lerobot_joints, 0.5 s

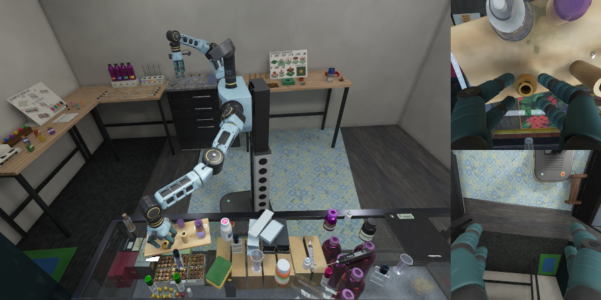R joints 169 57 -131 98 -49 115 125, 352 -317 1337, 0 0 -100, 0 100 0, 112, tips 19 -66 131, 19 66 131, -19 66 131, -19 -66 131. L joints 54 64 -41 38 -112 87 136, 435 663 942, 0 0 -100, -98 19 0, 30, tips 19 23 131, 19 -23 131, -19 -23 131, -19 23 131. Torso joints 761. Base. Camera 161 1226 1786, -3 -81 -59, -99 9 -8
{"right_j1.pos": 169.3, "right_j2.pos": 56.9, "right_j3.pos": -130.8, "right_j4.pos": 97.6, "right_j5.pos": -48.6, "right_j6.pos": 115.3, "right_j7.pos": 125.1, "right_grip.pos": 100, "right_thumb_x.pos": 18.6, "right_thumb_y.pos": -65.8, "right_thumb_z.pos": 131.2, "right_index_x.pos": 18.6, "right_index_y.pos": 65.7, "right_index_z.pos": 131.2, "right_middle_x.pos": -18.6, "right_middle_y.pos": 65.7, "right_middle_z.pos": 131.2, "right_ring_x.pos": -18.6, "right_ring_y.pos": -65.7, "right_ring_z.pos": 131.2, "left_j1.pos": 53.8, "left_j2.pos": 64.2, "left_j3.pos": -40.5, "left_j4.pos": 37.5, "left_j5.pos": -111.9, "left_j6.pos": 87.4, "left_j7.pos": 136.2, "left_grip.pos": 27, "left_thumb_x.pos": 18.6, "left_thumb_y.pos": 23.1, "left_thumb_z.pos": 130.8, "left_index_x.pos": 18.6, "left_index_y.pos": -22.9, "left_index_z.pos": 131.1, "left_middle_x.pos": -18.6, "left_middle_y.pos": -23.2, "left_middle_z.pos": 131.0, "left_ring_x.pos": -18.6, "left_ring_y.pos": 23.2, "left_ring_z.pos": 130.8, "t1.pos": 761.3, "forward.pos": 0.0, "left.pos": 0.0, "turn_left.pos": 0.0}

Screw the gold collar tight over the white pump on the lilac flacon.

{"right_j1.pos": 169.3, "right_j2.pos": 56.9, "right_j3.pos": -130.8, "right_j4.pos": 97.6, "right_j5.pos": -48.6, "right_j6.pos": 115.3, "right_j7.pos": 125.1, "right_grip.pos": 100, "right_thumb_x.pos": 18.6, "right_thumb_y.pos": -65.8, "right_thumb_z.pos": 131.2, "right_index_x.pos": 18.6, "right_index_y.pos": 65.7, "right_index_z.pos": 131.2, "right_middle_x.pos": -18.6, "right_middle_y.pos": 65.7, "right_middle_z.pos": 131.2, "right_ring_x.pos": -18.6, "right_ring_y.pos": -65.7, "right_ring_z.pos": 131.2, "left_j1.pos": 53.4, "left_j2.pos": 62.8, "left_j3.pos": -40.8, "left_j4.pos": 35.1, "left_j5.pos": -112.0, "left_j6.pos": 85.4, "left_j7.pos": 135.2, "left_grip.pos": 27, "left_thumb_x.pos": 18.6, "left_thumb_y.pos": 23.2, "left_thumb_z.pos": 130.8, "left_index_x.pos": 18.6, "left_index_y.pos": -23.0, "left_index_z.pos": 131.0, "left_middle_x.pos": -18.6, "left_middle_y.pos": -22.6, "left_middle_z.pos": 130.9, "left_ring_x.pos": -18.6, "left_ring_y.pos": 23.3, "left_ring_z.pos": 130.8, "t1.pos": 761.3, "forward.pos": -0.1, "left.pos": 0.0, "turn_left.pos": 0.0}
